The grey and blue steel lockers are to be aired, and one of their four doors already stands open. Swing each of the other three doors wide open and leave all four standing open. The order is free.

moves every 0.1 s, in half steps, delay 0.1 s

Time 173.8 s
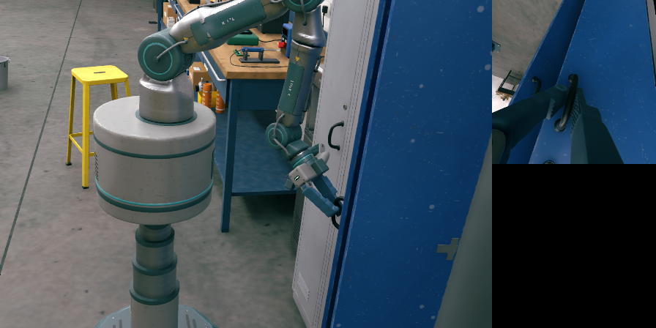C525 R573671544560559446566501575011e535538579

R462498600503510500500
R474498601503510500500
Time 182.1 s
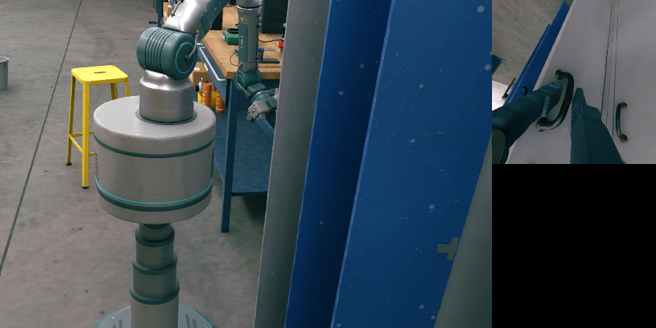C525 R545671662556562445570500571021e497539679

R467492555502498499500
R462490567502498499505
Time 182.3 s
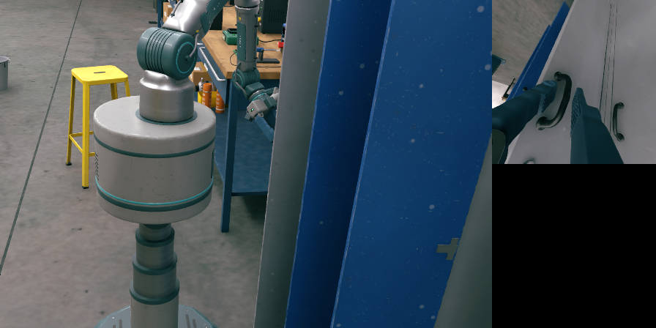C525 R543671665556562445570500571031e494539681

R473492571500494497500
R495496563500492497500
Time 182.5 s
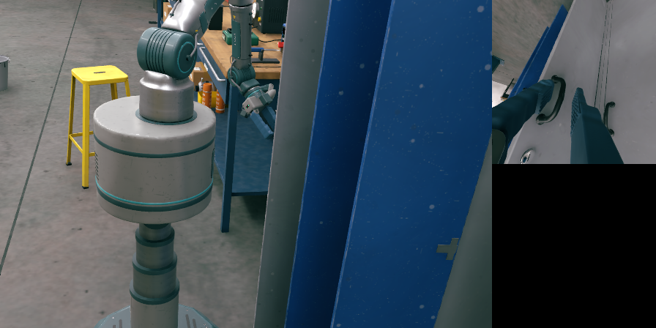C525 R539670673556562446570499572036e490539683

R531498547500488497500
R565496530500484497500
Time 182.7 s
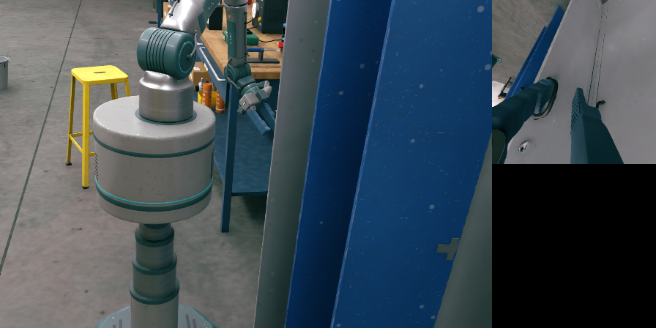C525 R538670680559561447568499574036e487541686

R592494516499482498500
R606494507497480497500
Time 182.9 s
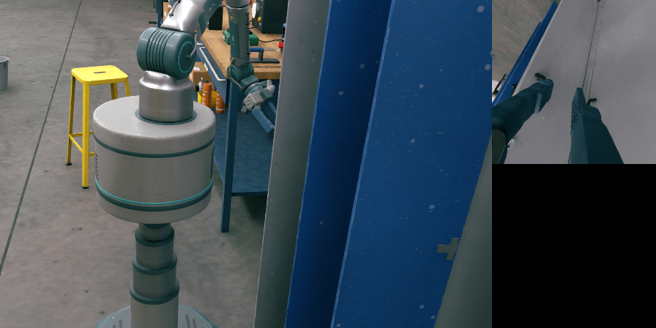C525 R545670684562561450564498577036e489542685

R613494496497480497500
R611494488497482497500
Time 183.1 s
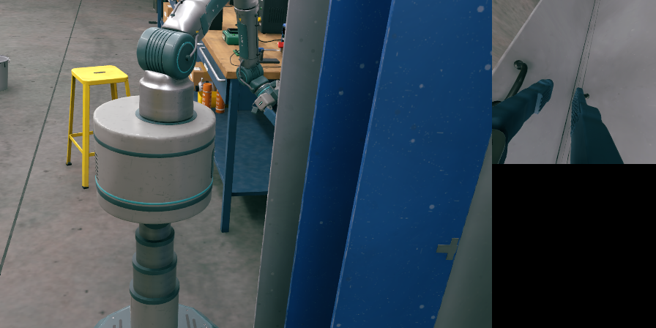C525 R556670685565560453559499581036e495543683

R606494479497486497500
R597496471497488497500
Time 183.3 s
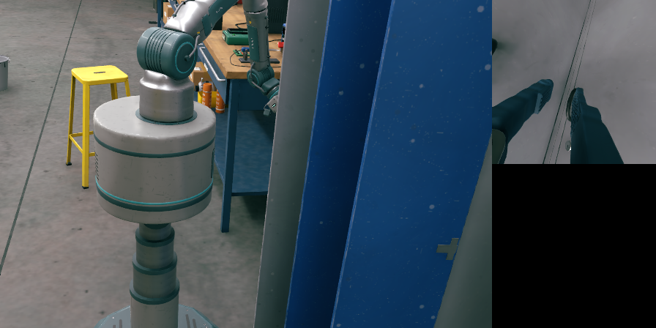C525 R568669684568559457553500585036e501544680

R578502460
R557508456500496497500
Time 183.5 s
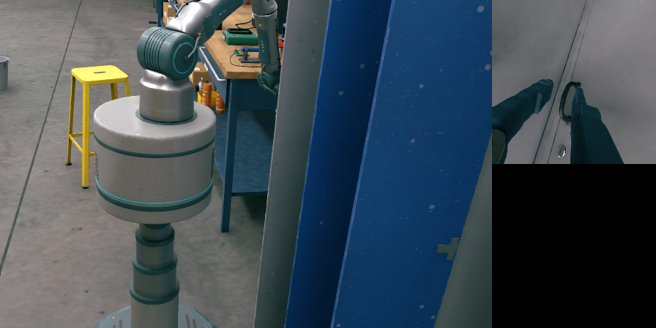C525 R578669681571558459550500587036e507546677

R534506462
R519502472502498499486
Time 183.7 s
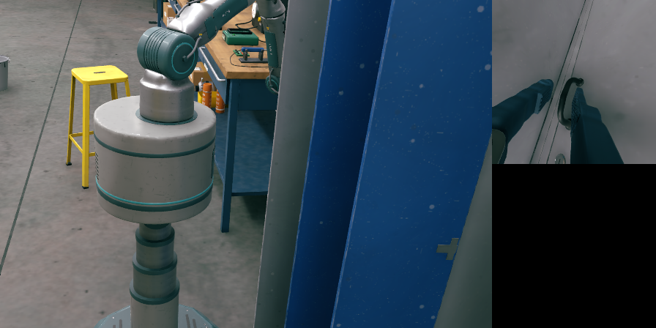C525 R585670677571557460549500587036e512547674

R507498484500500500500
R504498489500500500466
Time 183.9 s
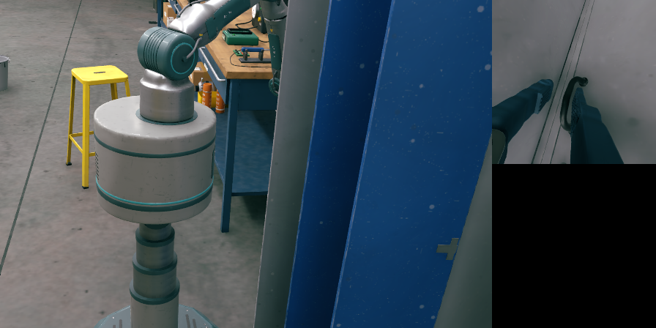C525 R587671674572557460549500587035e514547672

hold
R502498496
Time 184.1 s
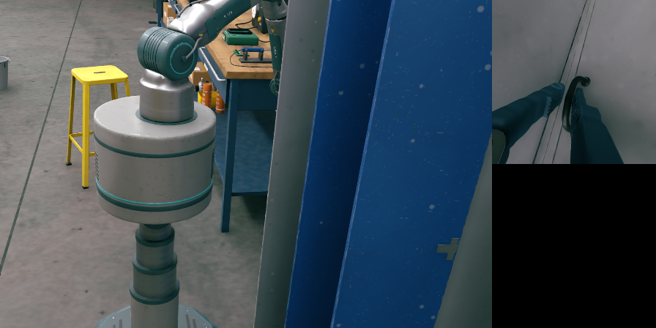C525 R588671673572557460549500587013e514547671

hold
hold
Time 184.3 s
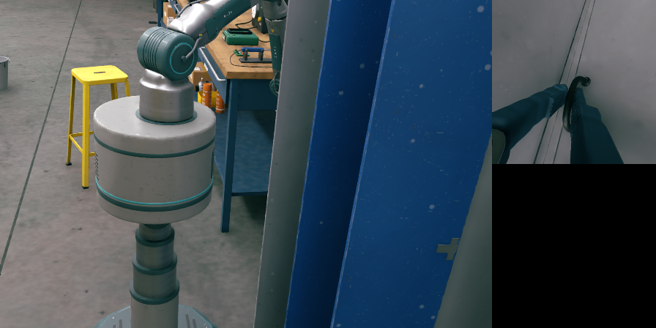C525 R588671673572557461548499588013e514547671

R491498495
R478498495
